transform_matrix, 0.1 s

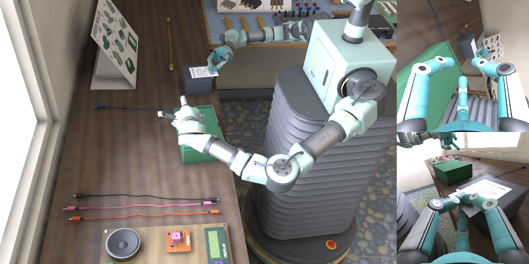R 401 -340 879, 52 85 -8, 66 -46 -59, 0, tips 0 -6 147, 7 3 146, -7 4 147. L 570 4 961, -4 -93 -37, 18 -37 91, 37, tips 0 27 147, 23 -13 146, -24 -14 146. Base. Camera 720 1084 1892, -13 -71 -69, -99 15 3
right matrix: 0.543 0.662 0.517 0.401 -0.255 -0.456 0.853 -0.340 0.801 -0.594 -0.079 0.879; gripper: 0.000; thumb: 0.000 -0.006 0.147; index: 0.007 0.003 0.146; middle: -0.007 0.004 0.147
left matrix: 0.983 0.176 -0.043 0.570 0.025 -0.370 -0.929 0.004 -0.179 0.912 -0.369 0.961; gripper: 0.037; thumb: 0.000 0.027 0.147; index: 0.023 -0.013 0.146; middle: -0.024 -0.014 0.146
base: 0.000 0.000 0.000

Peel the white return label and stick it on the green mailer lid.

right matrix: 0.547 0.656 0.520 0.401 -0.257 -0.460 0.850 -0.341 0.797 -0.598 -0.083 0.882; gripper: 0.001; thumb: 0.000 0.006 0.140; index: -0.007 -0.004 0.137; middle: 0.010 -0.006 0.136
left matrix: 0.983 0.176 -0.043 0.570 0.025 -0.369 -0.929 0.004 -0.180 0.913 -0.367 0.961; gripper: 0.038; index: 0.023 -0.014 0.146; middle: -0.023 -0.014 0.146
